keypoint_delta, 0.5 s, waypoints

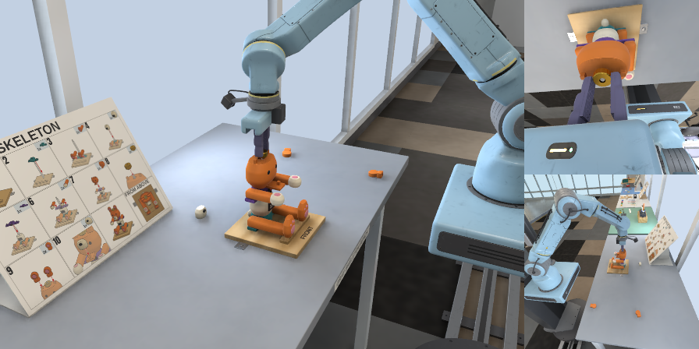R 3 405 963, 0 100 0, 35 0 94, 24. Camera 599, 0 44 90, 100 0 0

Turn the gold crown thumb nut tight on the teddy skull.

R507500491481500533519500466
